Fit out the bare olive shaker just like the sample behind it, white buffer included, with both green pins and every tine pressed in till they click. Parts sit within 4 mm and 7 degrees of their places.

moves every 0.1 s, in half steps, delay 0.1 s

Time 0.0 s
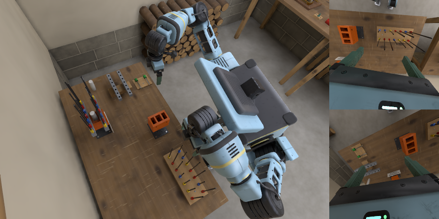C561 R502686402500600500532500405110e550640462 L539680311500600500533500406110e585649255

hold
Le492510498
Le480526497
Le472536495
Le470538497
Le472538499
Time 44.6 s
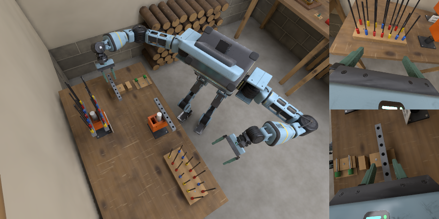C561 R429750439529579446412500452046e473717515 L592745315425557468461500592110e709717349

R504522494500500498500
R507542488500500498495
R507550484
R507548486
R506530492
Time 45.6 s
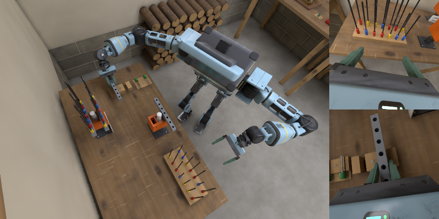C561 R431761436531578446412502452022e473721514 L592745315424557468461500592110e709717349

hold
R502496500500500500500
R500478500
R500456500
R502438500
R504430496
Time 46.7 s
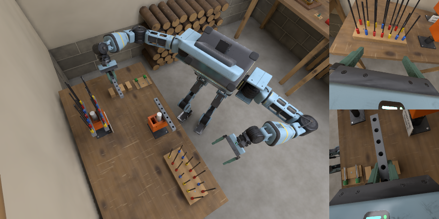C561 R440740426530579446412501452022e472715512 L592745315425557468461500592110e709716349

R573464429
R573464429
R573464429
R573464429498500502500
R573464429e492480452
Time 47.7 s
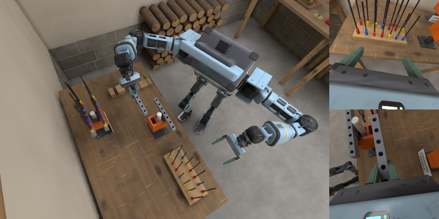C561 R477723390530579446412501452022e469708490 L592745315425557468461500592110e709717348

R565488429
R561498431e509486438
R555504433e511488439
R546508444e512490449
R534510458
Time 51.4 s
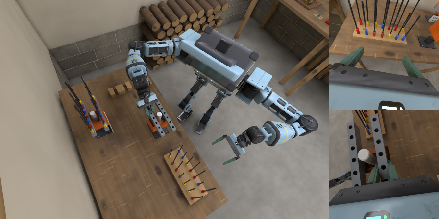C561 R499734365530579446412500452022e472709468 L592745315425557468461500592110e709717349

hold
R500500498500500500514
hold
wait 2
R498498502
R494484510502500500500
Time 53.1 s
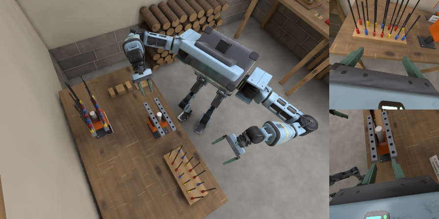C561 R492720398534570437412500452042e471710504 L592745315424557468461500592110e709717349

R486552595490498494500
R486556591490498494500
R488560589490498494500
R488562589492500494500
R488560591492500492500e568500585
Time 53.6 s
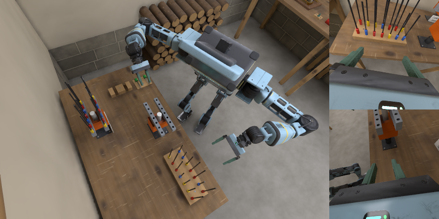C561 R488735426538560430412500452042e487715540 L592745315424557468461500592110e709716349

R488560591490498492500e567506573
R486560589490498494500e565500561
R486560589492498494500e560498551
R488562589492498494500
R488558587490498494500
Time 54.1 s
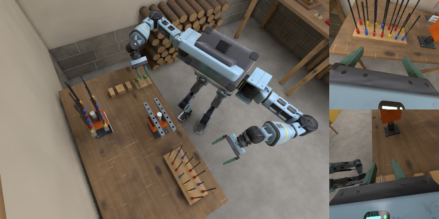C561 R485749447541552425412501452042e502715554 L592745315424557468461500592110e709717349

R488556583492500494500
R491544566494500496500
R494532546496500496500
R497516524498498498500
R500506508
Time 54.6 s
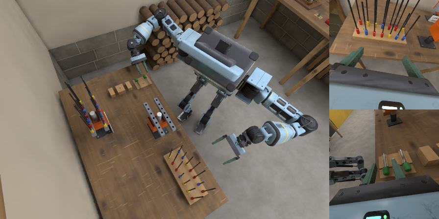C561 R483763467543543421412501452042e512715561 L592745315424557468461500592110e709717349

hold
hold
R502518494500500500497e496512498
R505536488500500500492e490514494
R505542486e484508491
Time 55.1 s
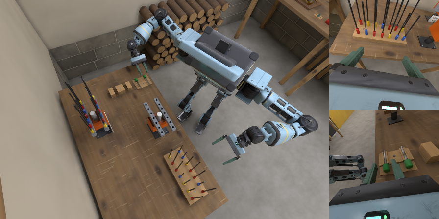C561 R483765466544543421412500452034e511716560 L592745315424557468461500592110e709717349

R505540488
R504524494
hold
hold
R500500500500500500466
hold
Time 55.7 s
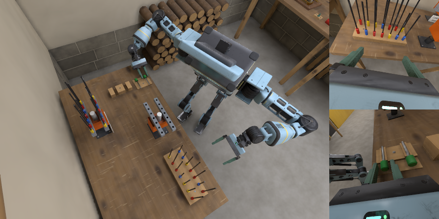C561 R484772464544543421412501452034e508718559 L592745315425557468461500592110e709717349

hold
hold
R500496500
R500478498
R502460496502500498500
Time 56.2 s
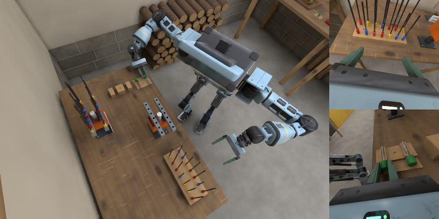C561 R484772464544543421412501452021e508718559 L592745315425557468461500592110e709717349

R505458484506502490500
R509464468509502482500
R512472453513500473500
R514476447517500469500
R516478445517500469500
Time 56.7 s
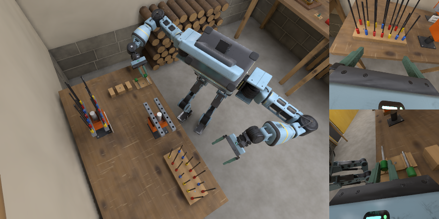C561 R486762457550542425414518453021e502715554 L592745315425557468461500592110e709717349

R516480447517500469500
R516480447517502469500
R514478445517502467500
R516478445517500467500
R516478445517500469500
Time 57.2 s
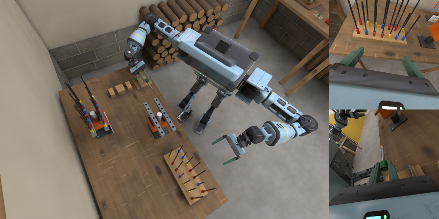C561 R489757444561538430422547458021e493716546 L592745315425557468461500592110e709717349

R514480447519502469500
R512480449519502469500
R512482451517500467500
R512482451517500467500
R512484451517500469500
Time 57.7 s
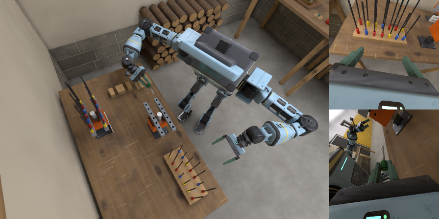C561 R493751430571529436441574468021e483719534 L592745315425557468461500592110e709717349

R510486454517502469500
R508486454517502467500
R508486454517500467500e478504453
R508486454519500469500
R508486454519500469500
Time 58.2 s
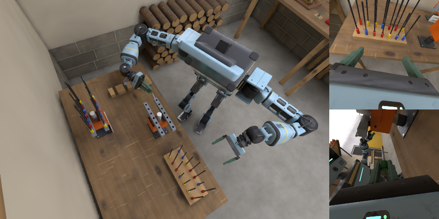C561 R495747417578516440466592481021e476722521 L592745315425557468461500592110e709717349

R510486456517500469500
R510486456517502469500
R510486454515502471500
R512490453513500475500
R514494455507500486500
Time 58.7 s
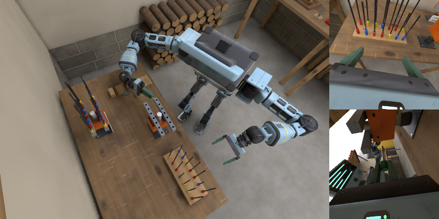C561 R498743403581502442496600497021e471725506 L592745315425557468461500592110e709717349

R518498461
R513498477
hold
hold
hold
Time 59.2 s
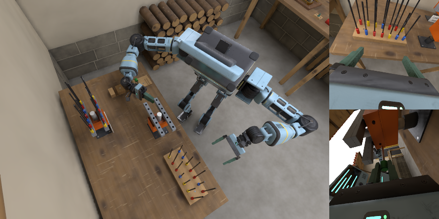C561 R501742397581500442500600500021e470726502 L592745315425557468461500592110e709717349

R504494490
R509490482e497494486
R509492480e497494484
R509498484e497496484
R507500486
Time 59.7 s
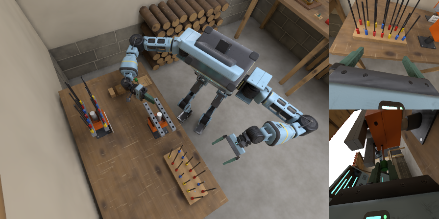C561 R502741394581500442500600500021e470725500 L592745315425557468461500592110e709717349

R507500486500500498500
R506500490
hold
R500500500500502500500
hold
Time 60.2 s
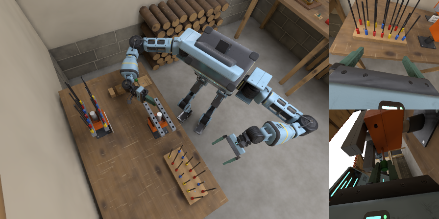C561 R504741391581499442501600500021e470725497 L592745315425557468461500592110e709717349

hold
R504498490
R511498479
R515500471
R519500467
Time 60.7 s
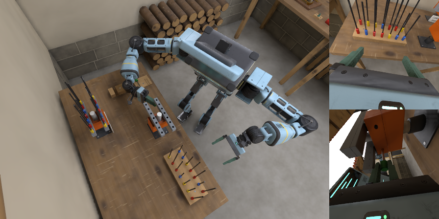C561 R505741388581499441501600500021e469726494 L592745315425557468461500592110e709717349

R518500465
R520500463
R522498463
R522498463
R519498469
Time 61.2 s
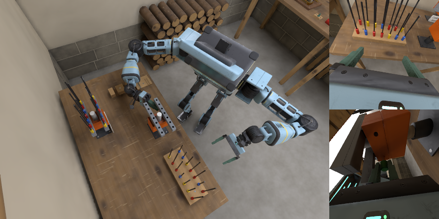C561 R509741381581500442501600500021e469727487 L592745315425557468461500592110e709717349

R517498473
R513498477
R513498481
hold
hold
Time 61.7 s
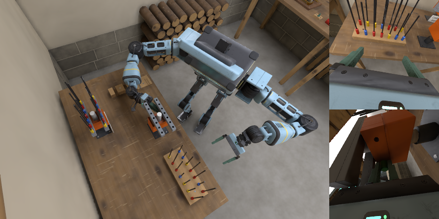C561 R510741378580500441500600500021e469727485 L592744315425557468461500592110e709717349

R510498490
R508498492
R506498494
hold
hold
R508498490
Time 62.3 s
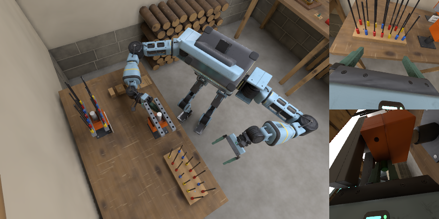C561 R510741378580499440500600500021e469727486 L592745315425557468461500592110e709717349

R509498488
R513498481
R517498475
hold
hold
R511498485
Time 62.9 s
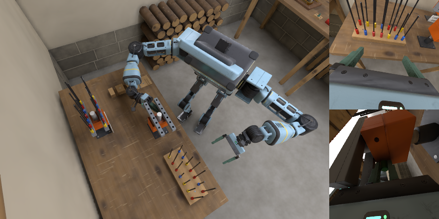C561 R510741378580499440500600499021e469728485 L592744315425557468461501592110e709717349

R506498494e500492492
R504498498
hold
hold
R500500500 B500500500
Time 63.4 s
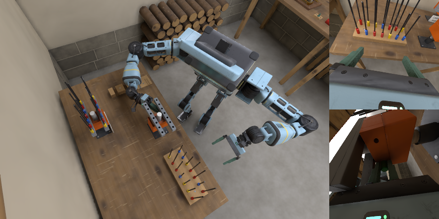C561 R511741377581500441501600500021e469727484 L592745315425557468461500592110e709717349

hold
hold
hold
R500500498500500500510
R500500500500500500505
hold
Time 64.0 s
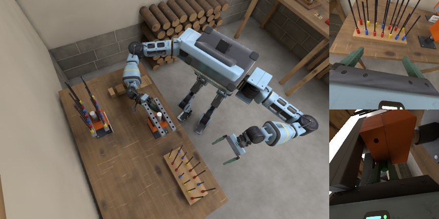C561 R511741377581500441501600500030e469727484 L592745314425557468461500592110e709717349

hold
R498500504
R493500516
R485500531
R478500543
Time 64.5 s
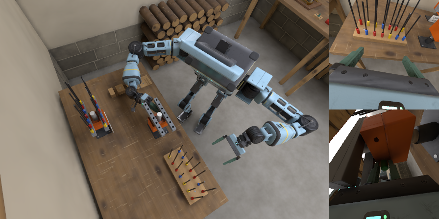C561 R510741379581500441501600500026e469726488 L592745314425557468461500592110e709717349

R470500553
R461500568
R457500578498500504505
R459502578491498516500
R463504570485498525510
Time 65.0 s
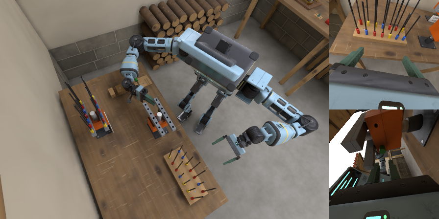C561 R502741394581500441500600499026e470725501 L592745314424557468461500592110e709717349

R469504559483498531500e510480550
R472506553483500533504
R474506549483500533500
R474508549483498533503
R474512549481498533500
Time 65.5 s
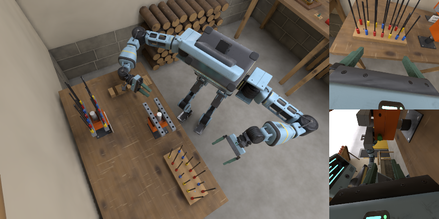C561 R493742411579513440473595485040e474721515 L592745314424557468461500592110e709717349

R472514549481500533500
R472518551481500533500
R472520551481498533500
R472524549483498533500
R472524549483500533500
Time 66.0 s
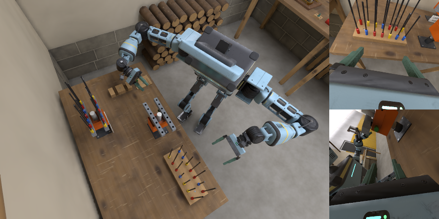C561 R486747424573526437446578470043e479720527 L592745314424557468461500592110e709717349

R472524551483500531500
R472524551481500531500
R472524549481498533500
R472524549483498533500
R472524549483500533500
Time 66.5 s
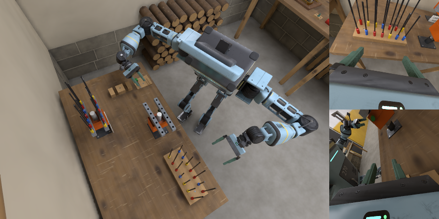C561 R478754439562537431424549458043e487717540 L592745314425557468461500592110e709717349

R472524549483500533500
R472524549481500533500
R470522549481500531500e527502531
R472522547483498531500e527508529
R476518543485498529500e525500523
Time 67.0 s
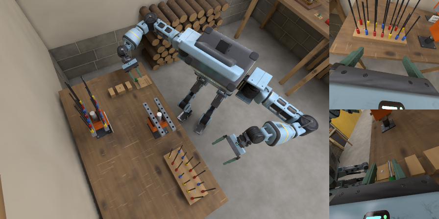C561 R471760452550542424414517453043e495717548 L592745314425557468461500592110e709717349

R481516533489500523500e519498517
R487510523493500514500
hold
R498502502
hold
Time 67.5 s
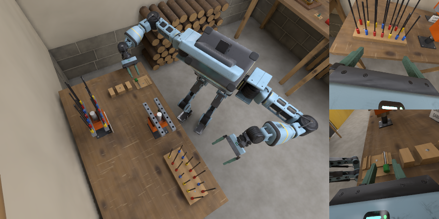C561 R467763459543543421412500452043e498717551 L592745314425557468461500592110e709717349

hold
R504518496500500500495
R506536490500500500491
R507542488500498500500
R506538490
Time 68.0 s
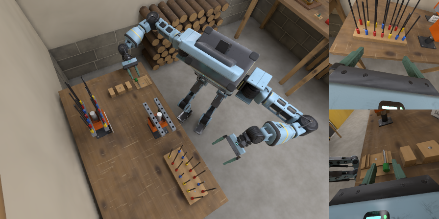C561 R468767458544543421412500452043e497717550 L592745314425557468461500592110e709717349

R504522494
R502508498
hold
R500500500500500500466
hold
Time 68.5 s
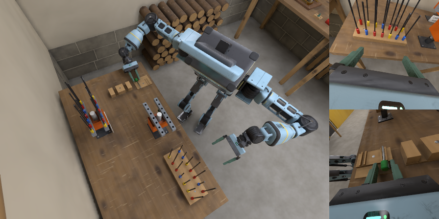C561 R469772456544543421413500451028e495717548 L592745314425557468461500592110e709717349

hold
hold
R500496500
R500478500
R502458496500500498500
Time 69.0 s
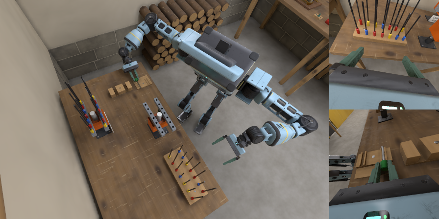C561 R468771456544543421413500451021e495717548 L592745314425557468461500592110e709717349

R505448484506500490500
R507448470509500482500
R512450455513500475500
R514452447517502471500
R516458445519502467500
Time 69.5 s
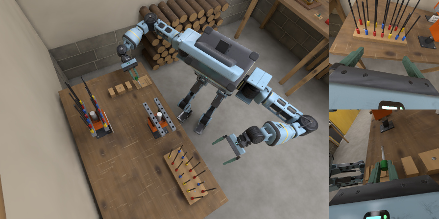C561 R471758449551542425414517452021e493716546 L592745314425557468461500592110e709717349

R514466445517502467500
R514476447517500467500
R514482449517500469500
R514486449517502469500
R512490449519502467500
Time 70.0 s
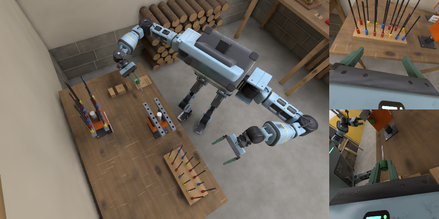C561 R474750435563537431424549457021e484718536 L592745314425557468461500592110e709717349

R512490449519500467500
R512490449517500469500e472502449
R512490449517502469500
R512488449517502469500
R512492449519500467500
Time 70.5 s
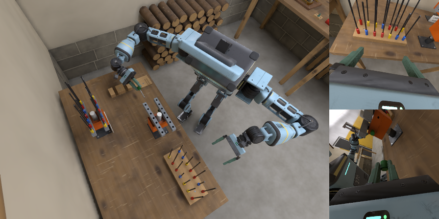C561 R477747420573527437445578469021e475720520 L592745314425557468461500592110e709717349

R512490449519500467500
R512488449517502469500
R512488449517502469500
R512488449519500467500
R512490449519500467500
